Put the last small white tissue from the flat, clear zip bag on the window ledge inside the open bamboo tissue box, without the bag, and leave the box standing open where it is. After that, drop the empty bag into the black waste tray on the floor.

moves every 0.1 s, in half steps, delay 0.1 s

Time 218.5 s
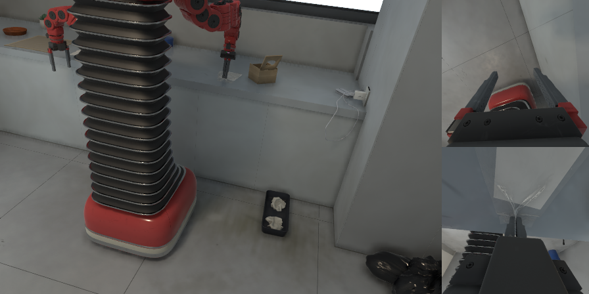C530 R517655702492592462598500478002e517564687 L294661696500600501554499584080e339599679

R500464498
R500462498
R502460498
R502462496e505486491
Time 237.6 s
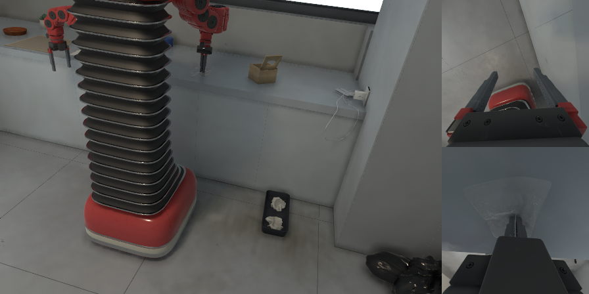C530 R484660728496598483597500475002e494571695 L294661696500600501554499584080e339599679

R500500496500500500505
hold
hold
R502488498
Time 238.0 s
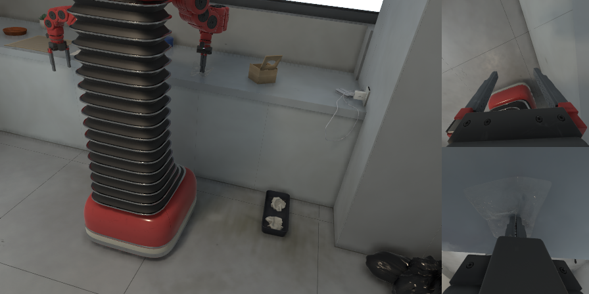C530 R484660728496599483597500475003e494571695 L294661696500600501554499584080e339599679

R500474498500500502497
R502458498
R502446496
R502438498500500500506
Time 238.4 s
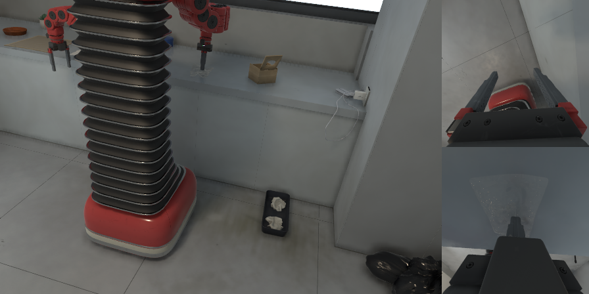C530 R484654728495598483597500475000e495568694 L294661696500600501554499584080e339599679

R500436500e502462500 Le502500500
R502456498e500470504 Le502500500
R500480496498500500500
hold
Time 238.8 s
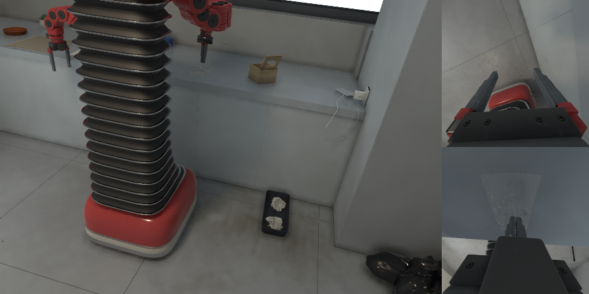C530 R484645728496598483597500474002e496562693 L294661696500600501555499584080e339599678

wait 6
R502498498
hold
hold
R495512484494498503528
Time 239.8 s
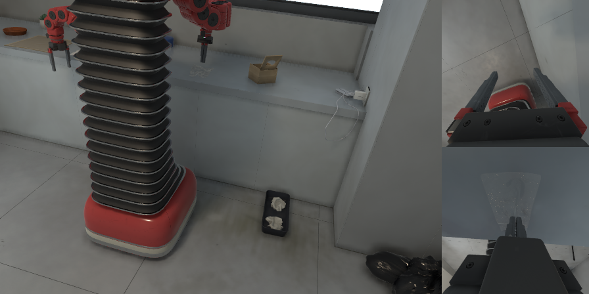C530 R484645728496598483597500474002e496562693 L294661696500600501554499584080e339599678

R489526471488496503500
R487536465486496503500
R490538473490496503500
R492538481494496501500
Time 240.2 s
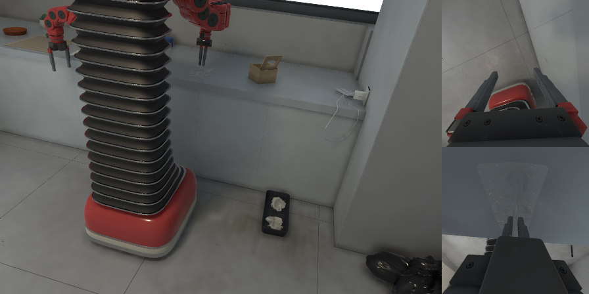C530 R482651723494597476597500476025e495566694 L294661696500600501554499584080e339599678

R495538488496498500500
R499536492
R500532496
R500520496
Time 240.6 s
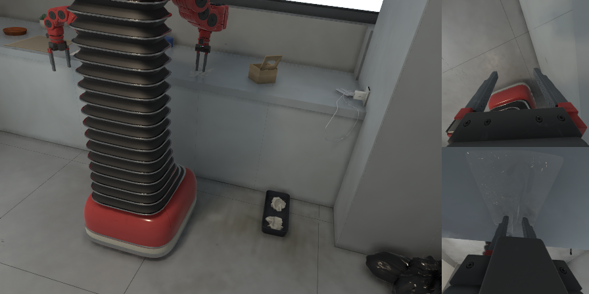C530 R481658722494596473597500478030e493571696 L294661696500600501554499584080e339599678

hold
hold
hold
R502502498500500500490
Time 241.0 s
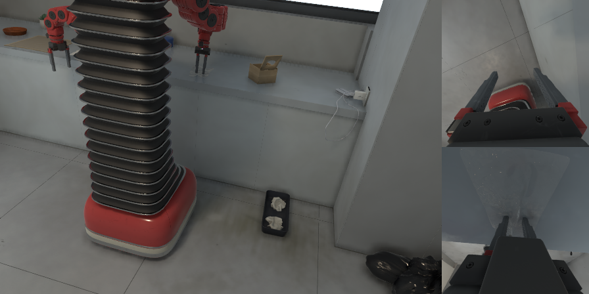C530 R481660721494596473597500478030e493571696 L294661696500600501554499584080e339599678

R502502498500500500490
R502502498500500500490
R502502498500500500490
R502502496500500500491
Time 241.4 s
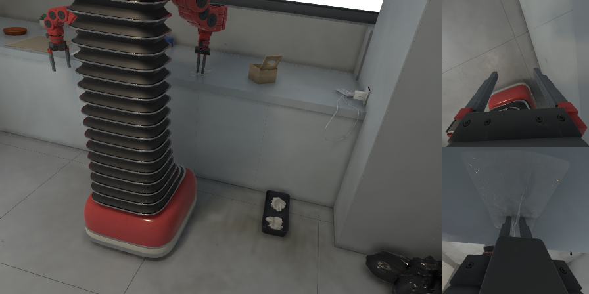C530 R481660722494596473598500478008e493571696 L294661696500600501554499584080e339599678

R500502496500500500495
hold
R502502498500500500504
hold
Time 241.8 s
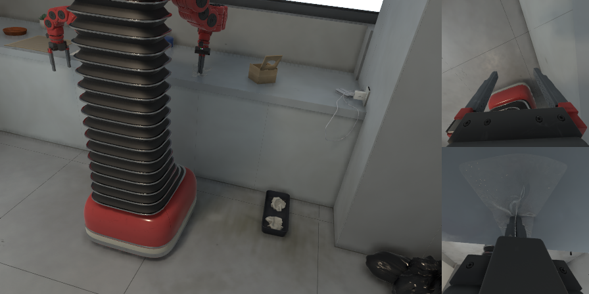C530 R481660722494596473598500478002e493571696 L294661696500600501554499584080e339599678

hold
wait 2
R500488498
R500472498
R502454498
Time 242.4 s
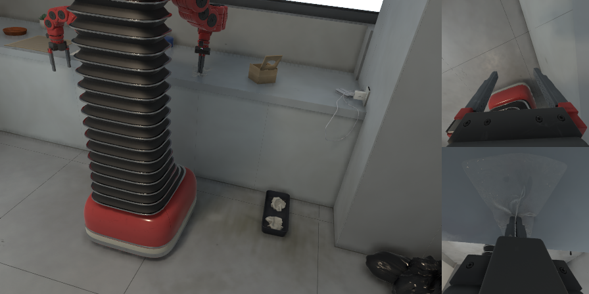C530 R481657722494596473598500478002e493570696 L294661696500600501554499584080e339599678

R502444496e506454497
R500436496e504440502 Le500500500
R502430498e504444500
R500428498e506454495 Le500496500
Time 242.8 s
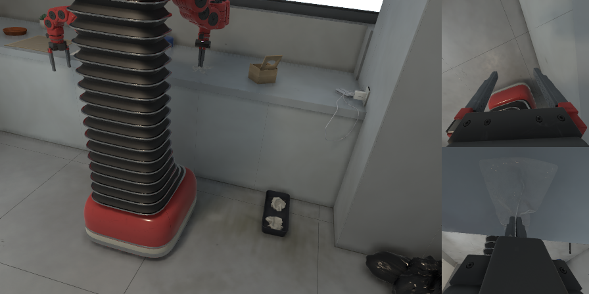C530 R481645721495596474598499478002e494560695 L294661696500600501554499584080e339599678

R502432498
R502456498
hold
hold
